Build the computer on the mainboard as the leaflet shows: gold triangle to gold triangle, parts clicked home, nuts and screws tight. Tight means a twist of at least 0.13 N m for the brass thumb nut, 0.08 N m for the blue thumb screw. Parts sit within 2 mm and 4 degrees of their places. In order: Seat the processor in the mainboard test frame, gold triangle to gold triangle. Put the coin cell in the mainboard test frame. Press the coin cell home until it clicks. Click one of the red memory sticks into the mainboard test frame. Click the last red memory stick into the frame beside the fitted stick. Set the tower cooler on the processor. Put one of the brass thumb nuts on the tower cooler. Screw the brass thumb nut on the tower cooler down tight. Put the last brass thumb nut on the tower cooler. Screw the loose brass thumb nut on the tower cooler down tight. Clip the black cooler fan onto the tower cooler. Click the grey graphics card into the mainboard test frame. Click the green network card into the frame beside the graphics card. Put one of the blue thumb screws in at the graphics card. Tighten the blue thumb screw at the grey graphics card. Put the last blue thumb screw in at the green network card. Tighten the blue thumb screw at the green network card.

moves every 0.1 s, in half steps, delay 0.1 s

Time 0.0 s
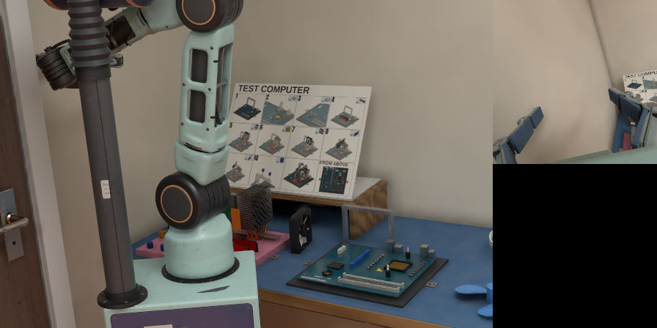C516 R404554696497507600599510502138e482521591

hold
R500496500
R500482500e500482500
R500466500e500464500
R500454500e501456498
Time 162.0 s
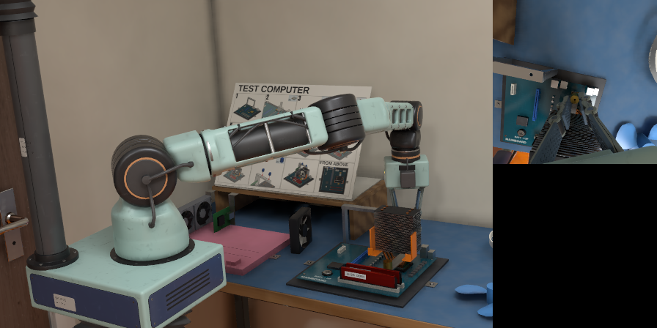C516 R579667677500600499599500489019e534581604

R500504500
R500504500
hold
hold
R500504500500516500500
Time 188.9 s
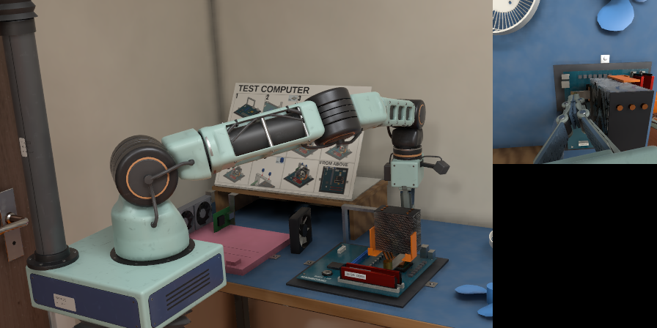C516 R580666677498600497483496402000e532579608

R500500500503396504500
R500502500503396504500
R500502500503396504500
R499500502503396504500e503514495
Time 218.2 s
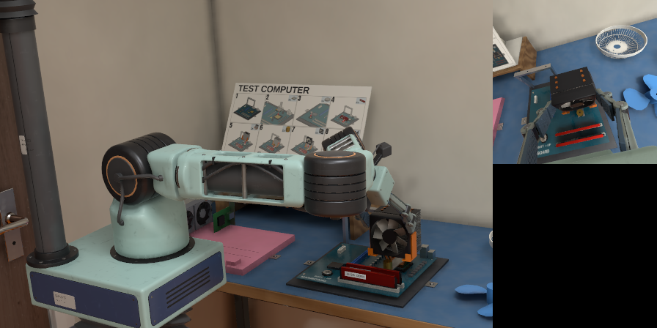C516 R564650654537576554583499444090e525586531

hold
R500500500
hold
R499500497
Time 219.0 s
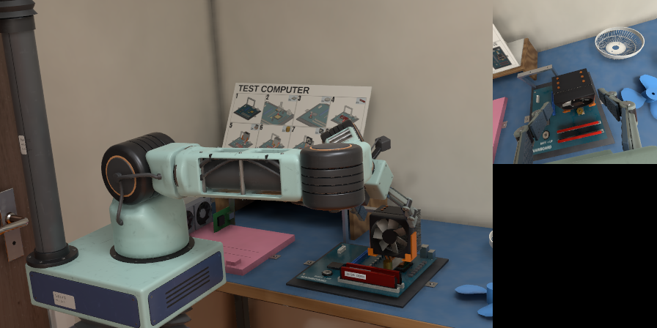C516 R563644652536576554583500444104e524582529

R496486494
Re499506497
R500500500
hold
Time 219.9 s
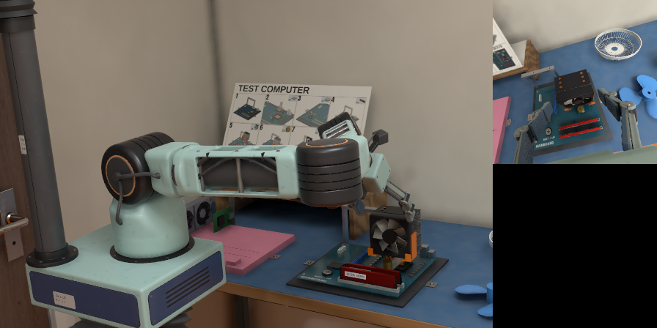C516 R560641654536576554583500444104e524580530

R428484560502500501460e530498553
R418488567502500501460e534498566
R417492569503500499460e535502578
R415496570503500499468e536506586
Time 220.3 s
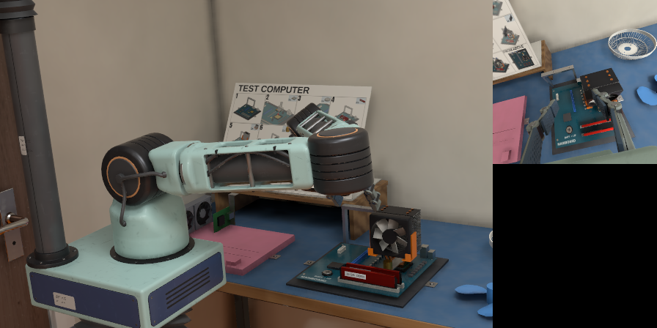C516 R544638667537575555583500444064e531580544

R415498570e533504596
R416500570502500501500e529502601
R417500569e522502604
R416502568502498501500e513508615
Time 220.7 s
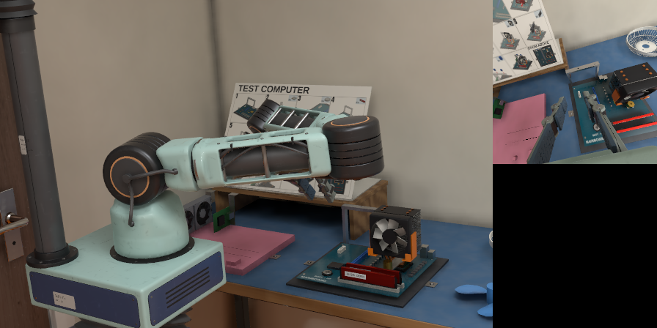C516 R526638682537574556583501444039e537581567

R417504569
R417506569503500499500
R417506569e487506623
R416506568502500501500e481512616
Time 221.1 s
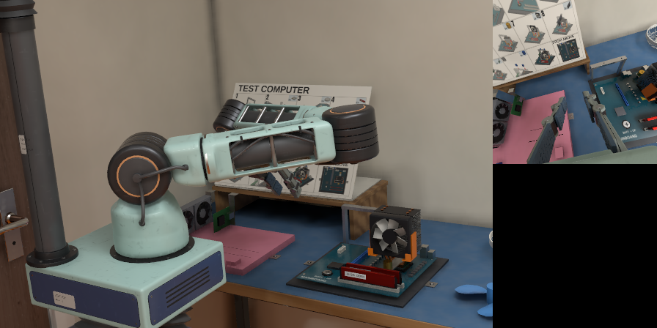C516 R507639697537573557583501444039e537581593

R416506568e473512614
R418508567e463510611
R417512569503500499500
R418512567
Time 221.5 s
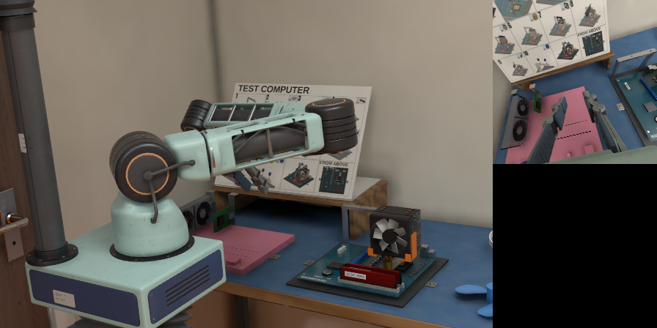C516 R489640712537573557583501444039e528584619

R416512568
R416514566502498501500e440516586
R418516567504498502500e437522578
R418518567e432522576
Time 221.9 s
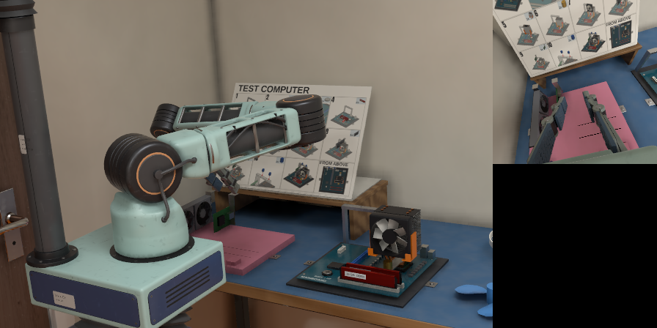C516 R470644727537572558583502444039e514586639

R418520567504500500500
R426524560
R437524551503498499500
R456522536
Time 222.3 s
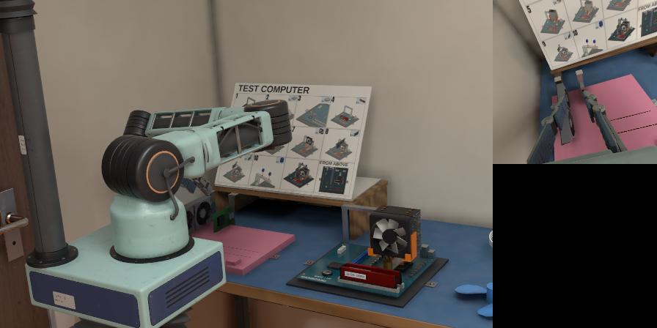C516 R453648741538571559583503444039e498590653

R473518523
R490510511
R498504504
R500500500
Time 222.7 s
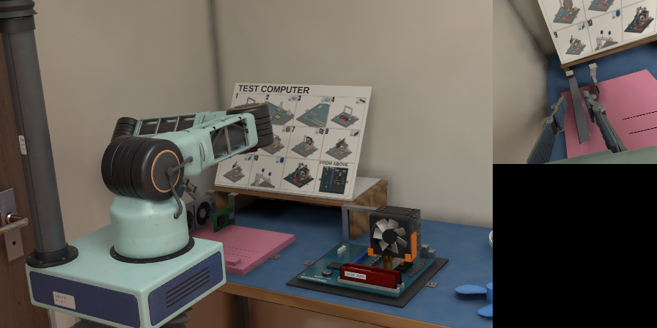C516 R448652745538571560583503444039e494591655

hold
hold
hold
R503514504
R505530507e501522498
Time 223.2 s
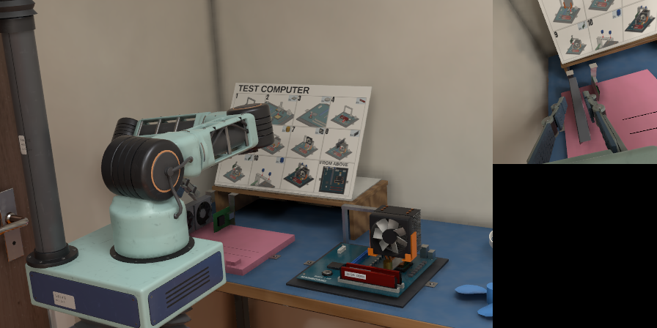C516 R448652745537571560583503444039e494591655

R506534510
R505530507
R504524506
R504520506
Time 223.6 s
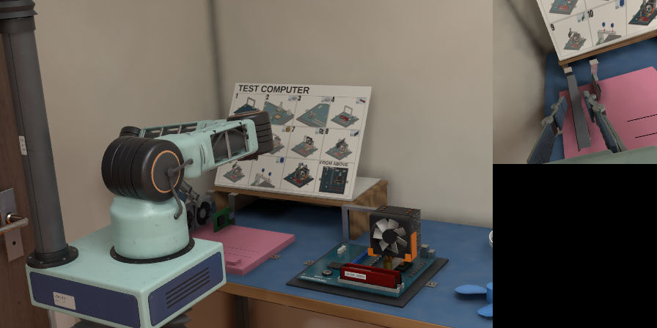C516 R449659747538571560583503444039e494596655

hold
R500504500
R500500500502500501474
hold
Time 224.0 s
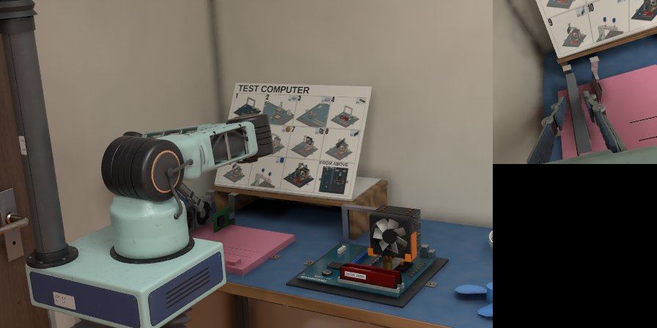C516 R450661747538571560583503444039e494596655

hold
hold
hold
hold
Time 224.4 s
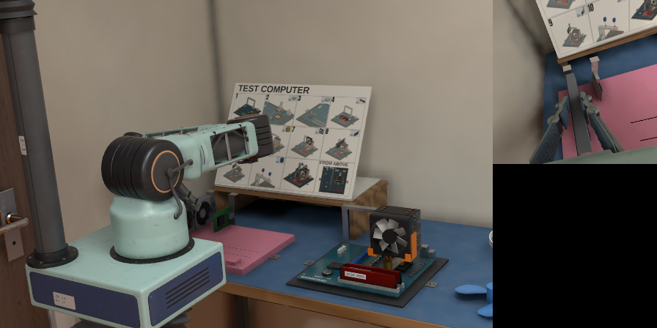C516 R450661748537570560583504444023e494596655

hold
hold
R501488498
R501474498
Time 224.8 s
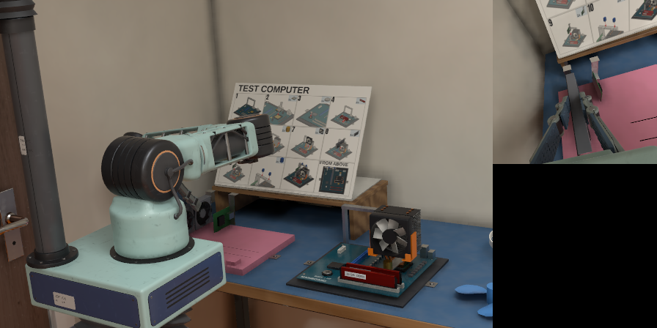C516 R450661748537570560583504444022e494596655

R503450495
R509440491
R524432474
R542430456e553466466
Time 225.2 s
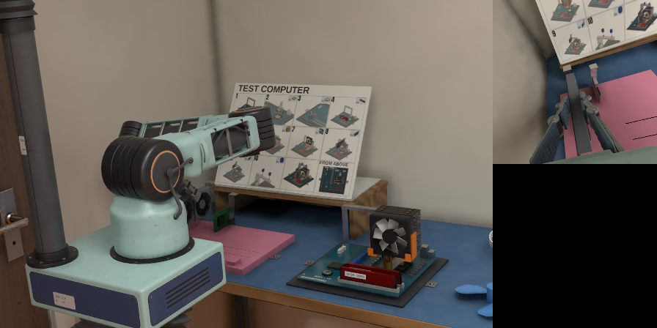C516 R451651746537571560583504444022e498589653

R560442440499500497500
R572462435
R579480430e575488428
R582486429e575494419
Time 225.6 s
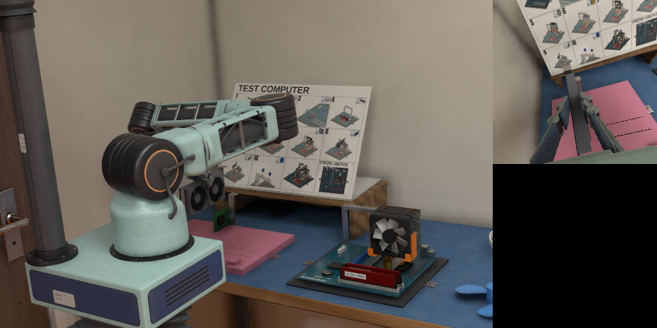C516 R464640733538570560583503445022e513584640

R584494430e568496415
R584500432e561496412
R586506433e559496402
R585506435498500499500e552498399
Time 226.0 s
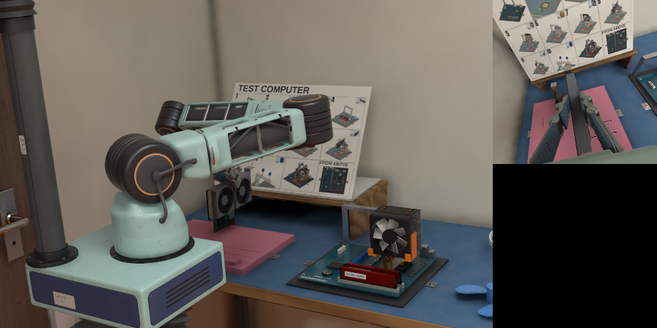C516 R483639718538570560583503445023e528584620

R587508436e546498393
R585510439e537500393
R587514440499502497500e531502391
R587514440e523502389
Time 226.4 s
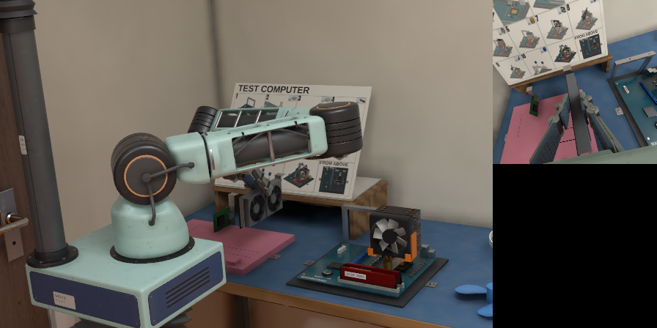C516 R502642704538571560583502445022e536584596

R589514441e513502388
R590516444
R593516447
R592514449499500497500
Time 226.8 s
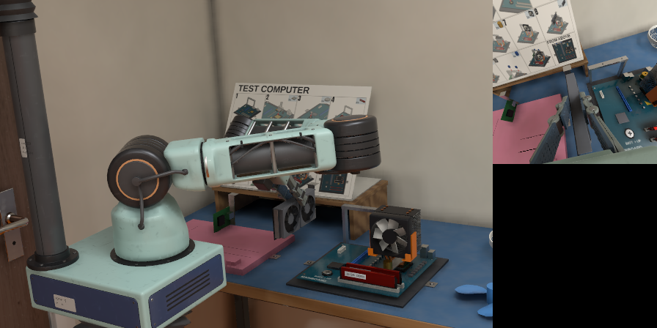C516 R522645692538571560583502444022e538584572

R593516452e489500412
R592518454e486506424
R586520460
R577518466
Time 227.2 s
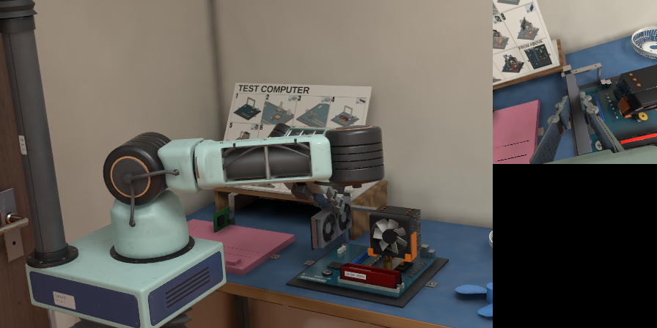C516 R542650681539571559583501445022e535584555

R557512479
R537510487
R518504495499502497500
hold
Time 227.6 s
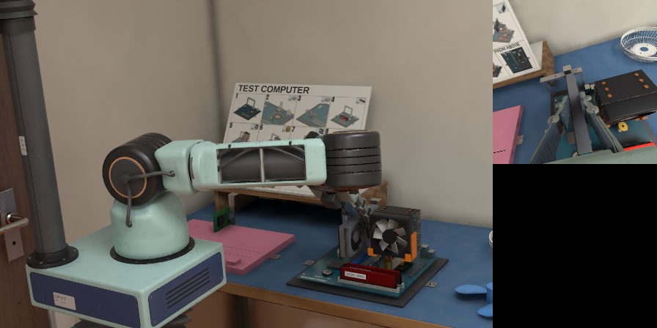C516 R554653677539570559583500445022e534584551

hold
hold
hold
R500506500499498502500
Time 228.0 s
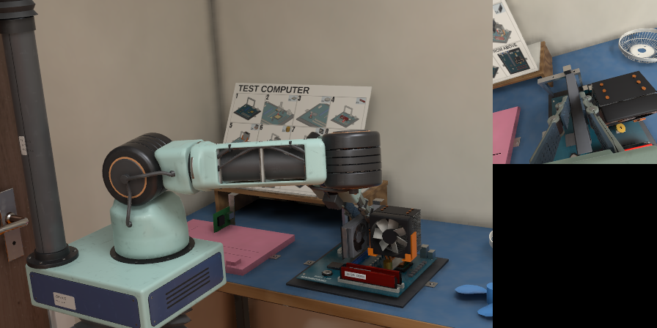C516 R553653677540570559583500444022e534584551

R501512498
R503512499
R504510502
R502508501
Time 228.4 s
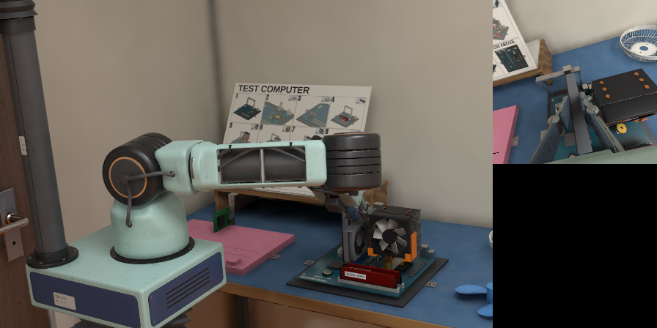C516 R554655678539571559583500445022e534585551

R500508500
R498506499
R500506500e500518496
R498506499e500516496
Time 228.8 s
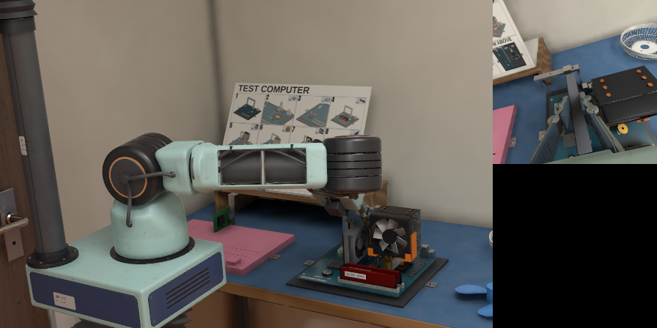C516 R554657678539571559583500445022e534587551

R498506499e500506500
R498506499
R500504500
hold
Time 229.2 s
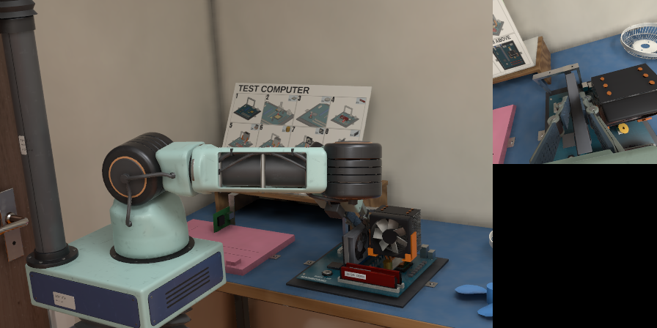C516 R554658677539571559583500445022e534588551

R500506500
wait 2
R498512499
R498518499
R499526497
R499532497
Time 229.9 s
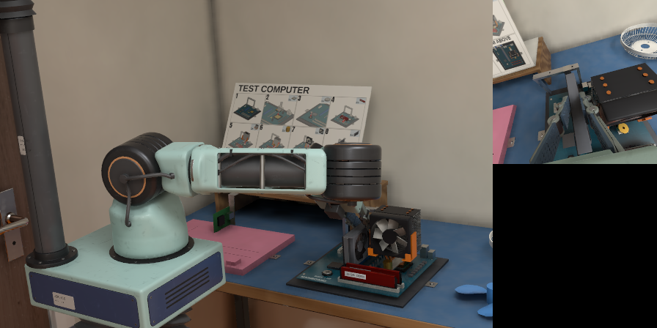C516 R554658677539570560583500445022e534589551

R499536497
R498540499
R498542499
hold
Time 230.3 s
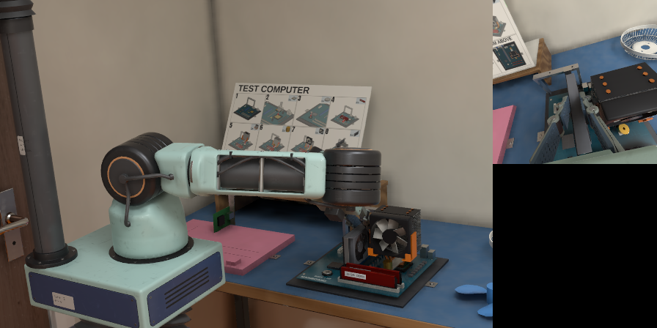C516 R554659677540568561584500445023e534591550

hold
hold
R498528499
R498516499
R498506499
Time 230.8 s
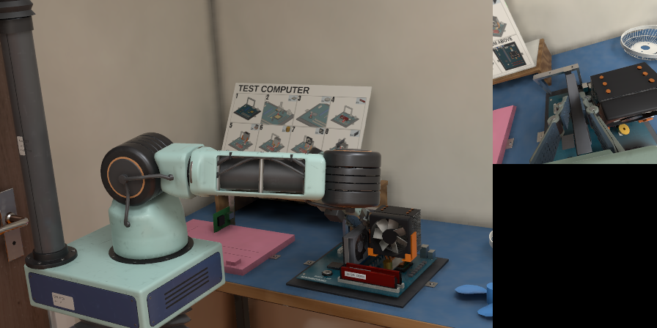C516 R554659677540568561584500445022e534591550

R500498500
R500494500
R500492500
hold
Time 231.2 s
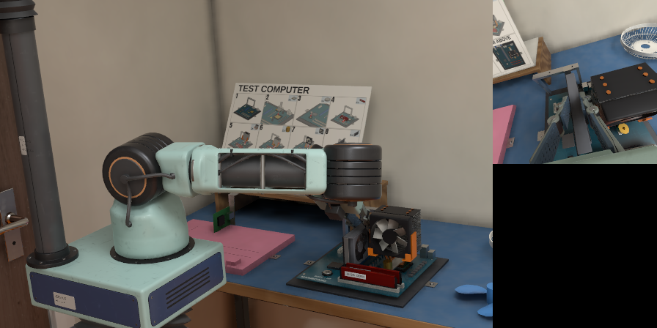C516 R554659677539570559583500445023e534588551

hold
R498496499
R500498500500500500510
R500500500500500500506
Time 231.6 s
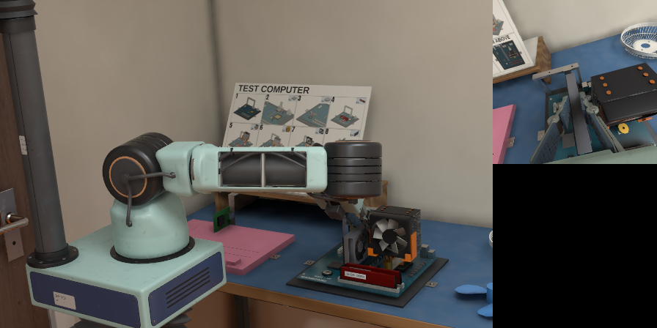C516 R554658677539570559583500445023e534588551

R498500499
hold
R499500497
R496488494
